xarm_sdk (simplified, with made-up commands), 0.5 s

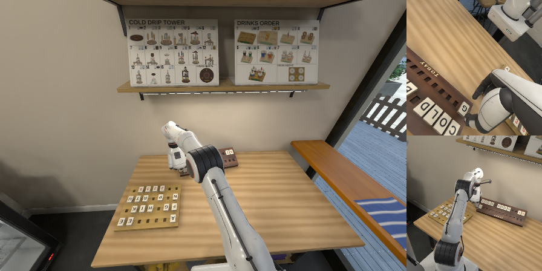R 699 247 97, 39 6 -92, -88 -27 -39, 28, tips 21 32 177, 21 99 178, 10 63 91, -14 61 80, -31 59 73. Base. Camera 31 151 805, 82 -6 -57, -7 -100 0
arm.set_servo_cartesian([698.8, 246.6, 96.7, -156.9, -2.8, -74.2])
arm.set_gripper_position(172)
arm.move_thumb(21.1, 32.3, 176.8)
arm.move_index(20.9, 99.1, 177.7)
arm.move_middle(9.7, 63.3, 90.8)
arm.move_ring(-13.9, 60.8, 79.9)
arm.move_little(-31.3, 59.0, 72.6)
base.move(0.0, 0.0, 0.0)

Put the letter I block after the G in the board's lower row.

arm.set_servo_cartesian([624.0, 308.6, 113.2, -170.9, -13.5, -27.0])
arm.set_gripper_position(166)
arm.move_thumb(21.1, 33.3, 176.8)
arm.move_index(20.9, 100.1, 177.7)
arm.move_middle(8.8, 61.2, 104.3)
arm.move_ring(-13.8, 55.5, 91.3)
arm.move_little(-29.7, 54.6, 82.2)
base.move(-0.1, 0.0, 0.0)
